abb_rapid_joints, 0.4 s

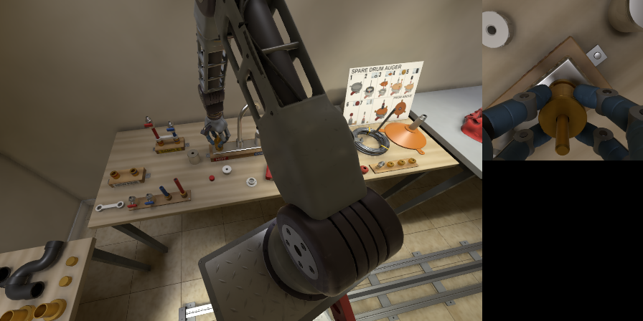R joints 2 52 103 0 25 -36, 755 -16 95, 0 0 -100, 83 56 0, 17, tips 19 -16 146, 18 17 146, -18 16 146, -18 -16 146. Torso joints 538. Base. Head -28 54. Camera 199 156 721, 53 -27 -81, -46 -89 0
MoveAbsJ [1.6,51.6,103.5,0.0,25.0,-36.0], vmax, fine, tool0;
g_MoveTo 17.5;
Set_thumb [19.1,-16.3,146.1];
Set_index [18.4,17.2,145.9];
Set_middle [-18.4,16.5,145.8];
Set_ring [-18.4,-16.0,146.3];
Set_torso [538.0];
Set_base [0.0,0.0,0.0];
Set_head [-27.6,53.6];

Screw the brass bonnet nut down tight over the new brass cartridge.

MoveAbsJ [1.6,51.6,103.4,0.3,25.2,18.3], vmax, fine, tool0;
g_MoveTo 2.9;
Set_thumb [18.2,1.3,138.3];
Set_index [18.4,-7.4,134.2];
Set_middle [-18.4,-7.2,134.1];
Set_ring [-18.4,9.8,133.5];
Set_base [0.0,-0.2,0.0];
Set_head [-27.7,53.6];
